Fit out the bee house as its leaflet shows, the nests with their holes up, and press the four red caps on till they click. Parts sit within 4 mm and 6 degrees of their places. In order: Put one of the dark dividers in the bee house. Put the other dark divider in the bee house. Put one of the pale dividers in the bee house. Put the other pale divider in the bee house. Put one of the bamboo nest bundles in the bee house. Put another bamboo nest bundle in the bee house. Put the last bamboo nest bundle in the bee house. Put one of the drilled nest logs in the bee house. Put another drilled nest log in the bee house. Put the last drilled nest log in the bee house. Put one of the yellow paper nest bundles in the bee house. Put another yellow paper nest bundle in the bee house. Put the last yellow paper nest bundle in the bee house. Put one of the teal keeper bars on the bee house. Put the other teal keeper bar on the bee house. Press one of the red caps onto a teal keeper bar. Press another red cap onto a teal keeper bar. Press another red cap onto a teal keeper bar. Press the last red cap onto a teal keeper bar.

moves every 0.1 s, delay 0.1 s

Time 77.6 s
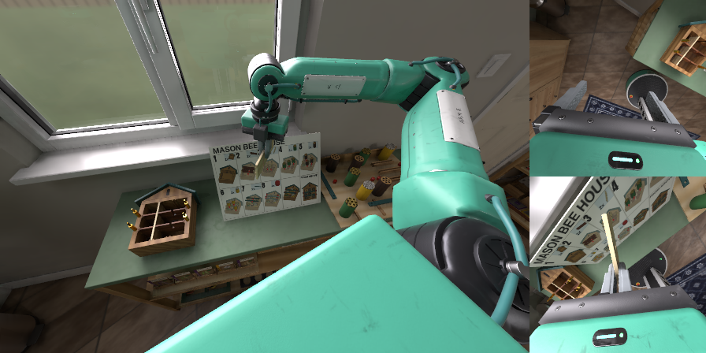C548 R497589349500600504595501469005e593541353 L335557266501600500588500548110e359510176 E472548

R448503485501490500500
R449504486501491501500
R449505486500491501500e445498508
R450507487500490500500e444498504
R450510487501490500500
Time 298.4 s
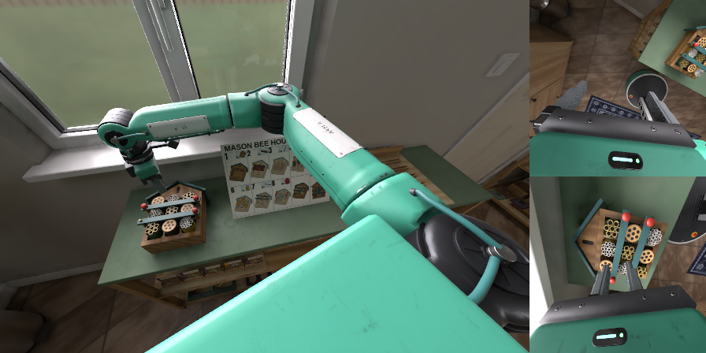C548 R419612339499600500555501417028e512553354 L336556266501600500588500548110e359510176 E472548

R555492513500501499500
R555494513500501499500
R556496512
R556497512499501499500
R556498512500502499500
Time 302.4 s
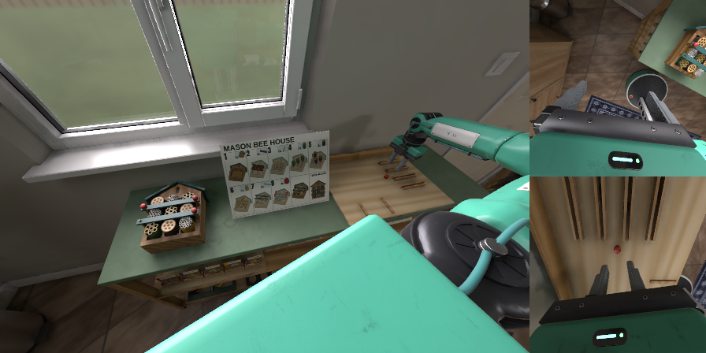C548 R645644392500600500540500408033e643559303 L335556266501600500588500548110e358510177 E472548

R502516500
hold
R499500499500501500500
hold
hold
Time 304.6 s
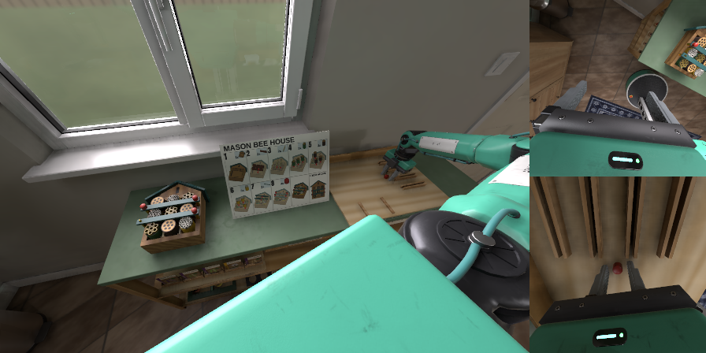C548 R646660392500600500540500408033e640560311 L335556266500600500588500548110e358510176 E472548

R500499499500500500500
hold
R499497499
R500490499
R500481499
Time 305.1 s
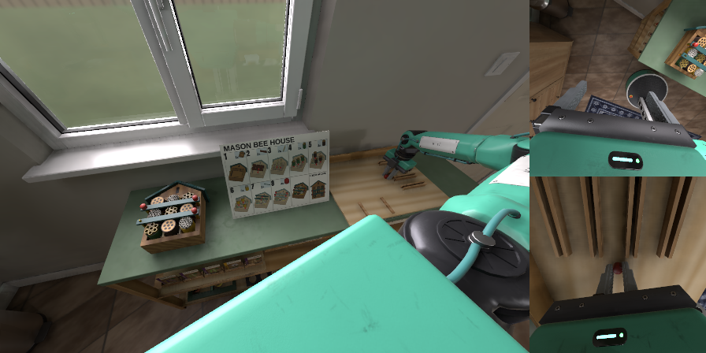C548 R646659392500600500540500408017e640560310 L335556266501600500588500548110e358510176 E472548

R500466498
R499453498e509501482 Le500499501
R497447498
R493447497
R483452494
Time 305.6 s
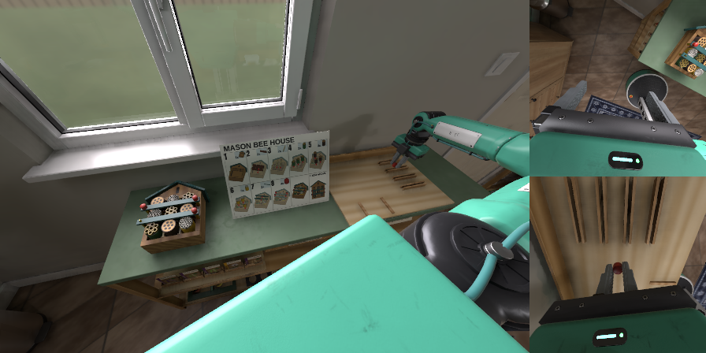C548 R645637392500600501540501408017e644559302 L335556266500600500588500548110e358510177 E472548

R471457491
R460467488500499500500
R453477485e502502493
R449486484499499500500e501503496
R448493484499498501500e499502502
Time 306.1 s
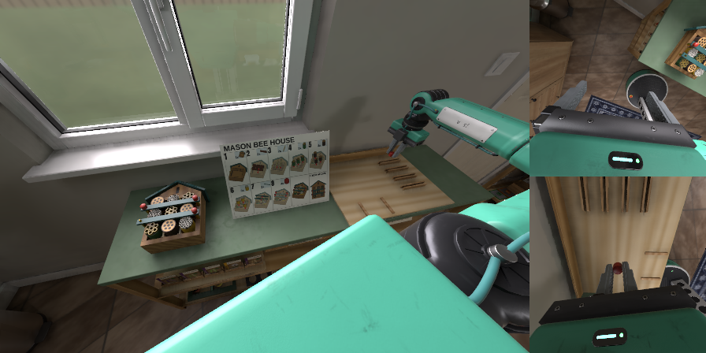C548 R626619387501600501541501409017e647559295 L335556266501600500588500548110e358510177 E472548

R447497484e498500506
R447499484e497500508
R447500484500499500500
R446499484500498500500
R448499483
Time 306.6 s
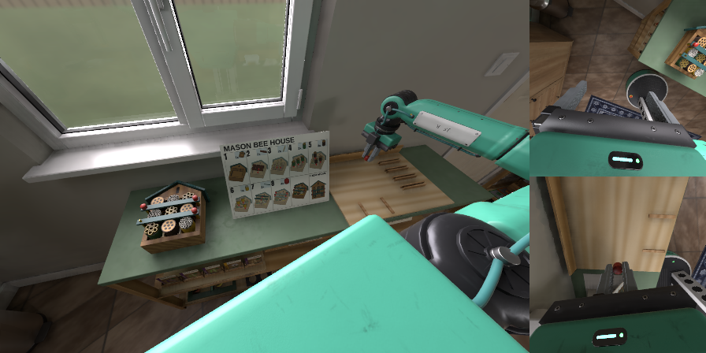C548 R597618378501600501543500410017e646560297 L335556266501600500588500548110e358510177 E472548

R448499484499499501500
R447500484
R448500484500499501500
R448499484500498501500
R448499484
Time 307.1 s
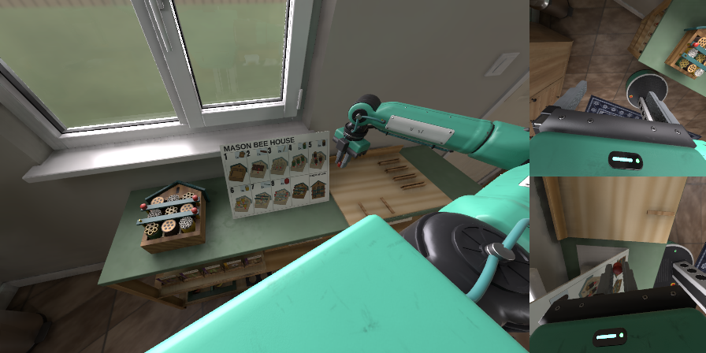C548 R568618370500600500545500411017e641558309 L335556266501600500588500548110e359510176 E472548

R448499484500499500500
R448499484
R449499484500499501500e472495536 Le500499502
R449499484500498501500
R449499484
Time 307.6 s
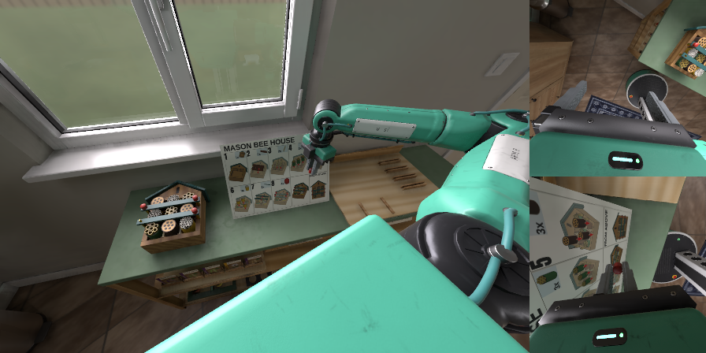C548 R540618361500600500547500412017e629557328 L335556266501600500588500548110e359510176 E472548

R448500483
R448499484500499501500
R448499485500498501500e454496533
R449499485e449496531
R449499484500499500500e449496528
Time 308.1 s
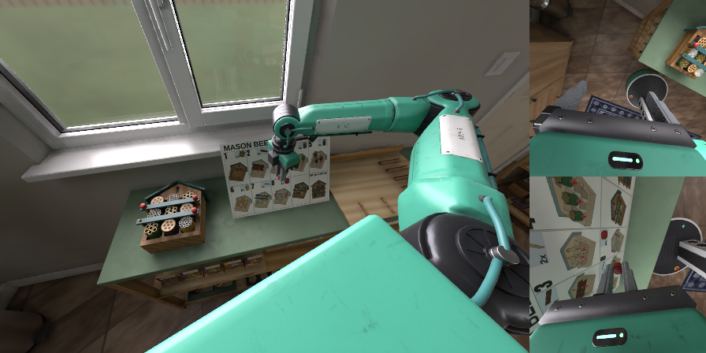C548 R511617353500600500549500413017e606554347 L335556266501600500588500548110e359509176 E472548

R449499483
R450500484500499501500
R449498485500498501500
R449499484
R450499484500499501500
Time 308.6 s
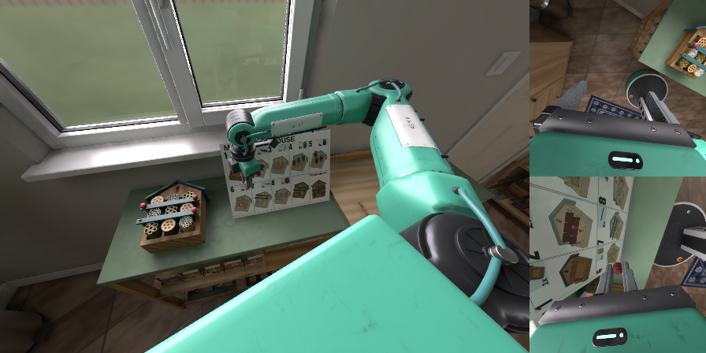C548 R482617344501600500551500414017e576554360 L335555266501600500588500548110e359509176 E472548

R449500484500499501500
R450500485500499501500e444498502
R450499485
R450498485501498501500
R450499485
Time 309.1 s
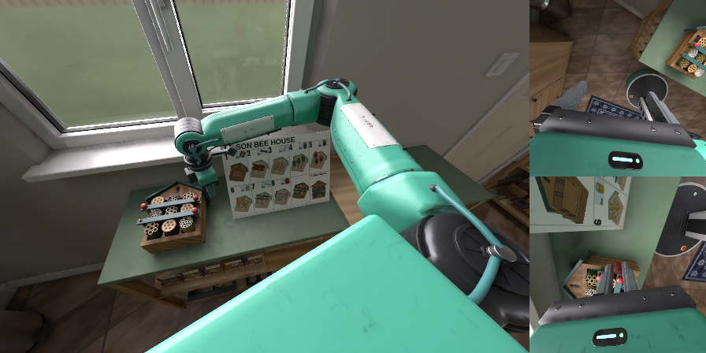C548 R453618336500600500553500415017e545554363 L335556266501600500588500548110e359509176 E472548

R450499485500499501500
R450500485500499501500
R450500485
R450500485500499501500
R450502485500498501500
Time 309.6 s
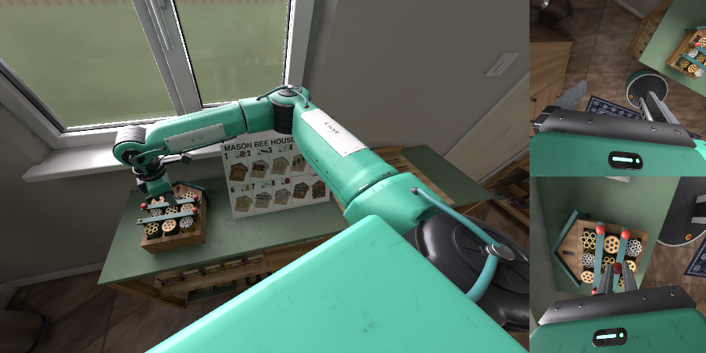C548 R424618327500600500555500416017e516555356 L336556266501600500588500548110e360509176 E472548

R452506485
R455513487501499501500
R460519489
R475520493
R489517497
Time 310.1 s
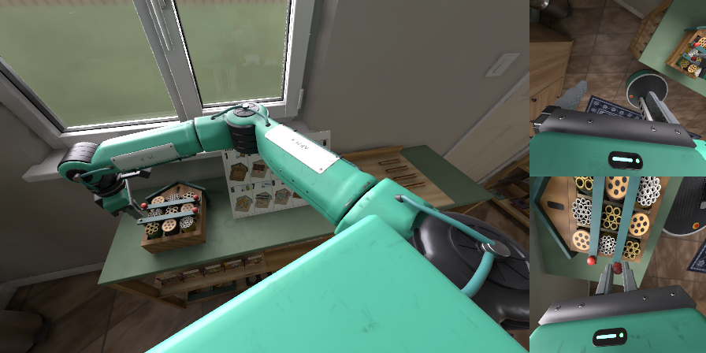C548 R399625320500600500556500417017e492560342 L336556266501600500588500548110e360509176 E472548

R499510501
R502502501500499500500
hold
R501499499
hold
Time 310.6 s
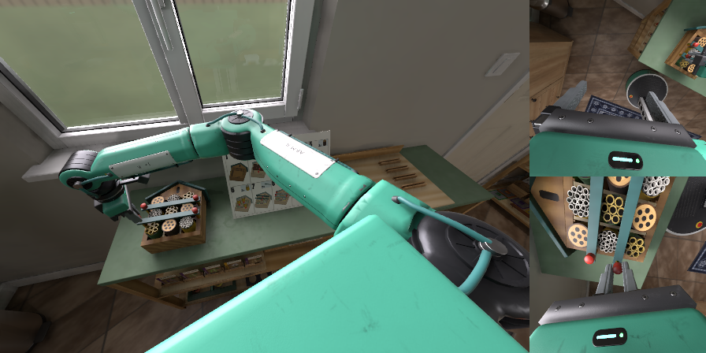C548 R398629320500600500557500418017e488563340 L336556266501600500588500548110e360509176 E472548

hold
R503499500
R503499501
hold
R502499500
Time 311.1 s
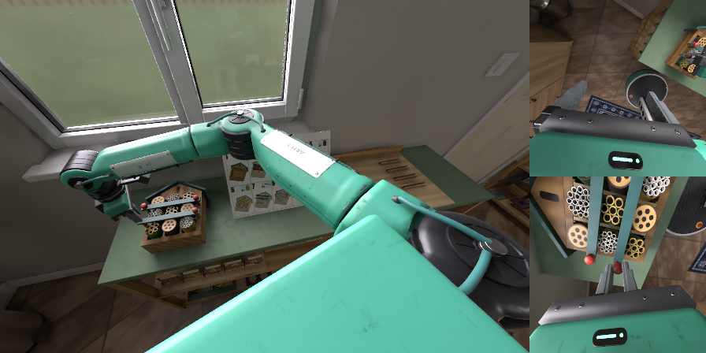C548 R398629320500600500557500418017e489563340 L336556266501600500588500548110e360509176 E472548

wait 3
R501501499
R501503499499501500500
R501504499
R501504500
R501505500
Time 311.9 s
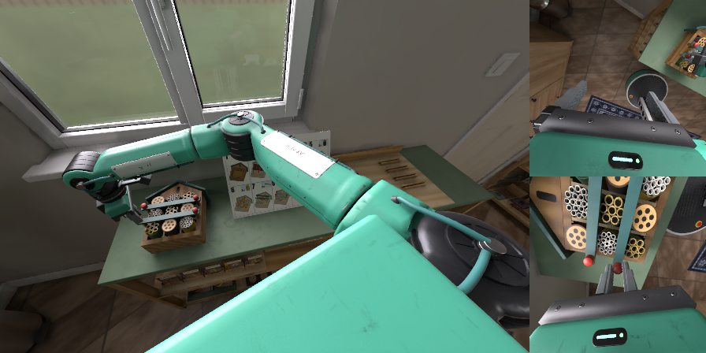C548 R398630320500600499556499417017e489564340 L336556266501600500588500548110e360509176 E472548

R502505499
R502504499
R501504500
R501505500
R501507500
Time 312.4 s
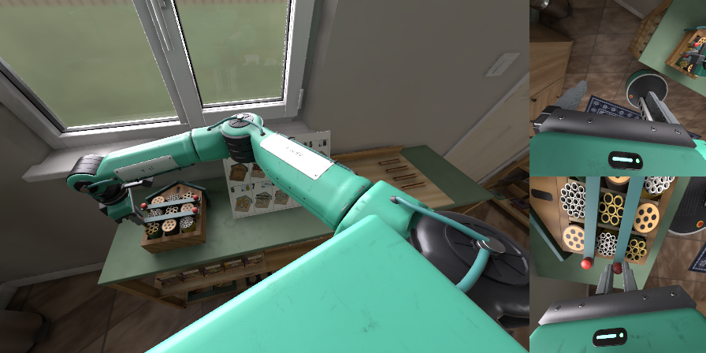C548 R398633320500600499556499417017e489565340 L336556266501600500588500548110e360509176 E472548

R501499500
hold
hold
hold
hold
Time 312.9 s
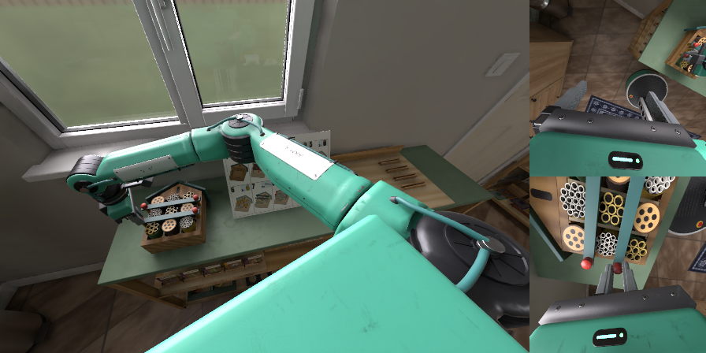C548 R398633320500600499556499417017e489565340 L336556266501600500588500548110e360509176 E472548

hold
R502498500
hold
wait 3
R502498500500500500511
hold
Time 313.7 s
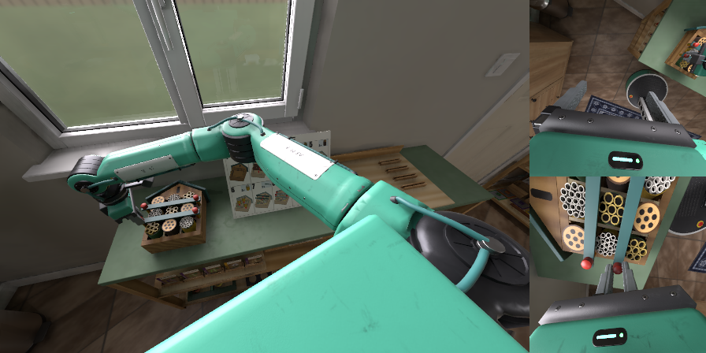C548 R398633320500600499556499417017e489565340 L336556266501600500588500548110e360509176 E472548

hold
hold
R501495499
R501489499
R502478499
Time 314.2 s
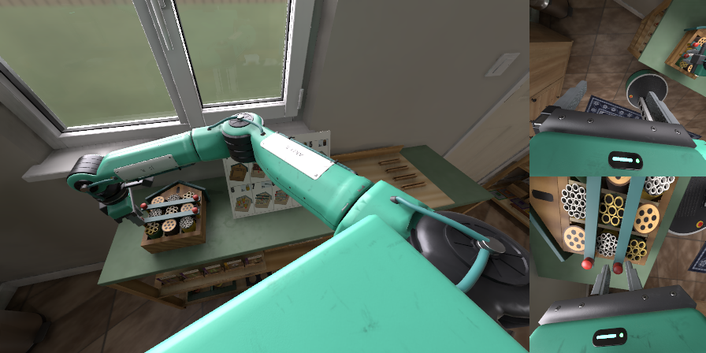C548 R398632320500600499556499417028e489565340 L336556266501600500588500548110e360509176 E472548

R504465500
R511459502
R523461505
R535470508
R543480510
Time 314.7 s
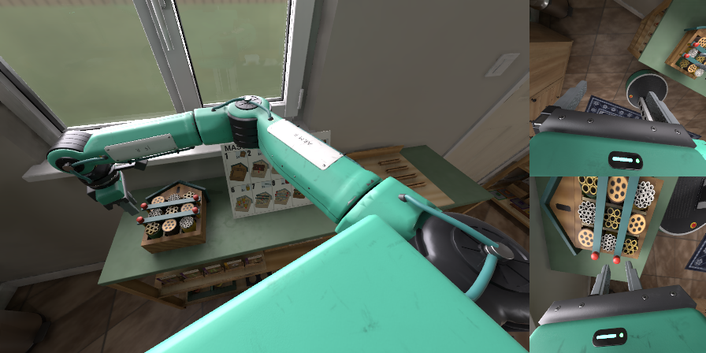C548 R403615321500600500556500417028e494555344 L336556266501600500588499548110e360509176 E472548

R547488511500500500500
R548490511
R547491511
R545492510
R538494508
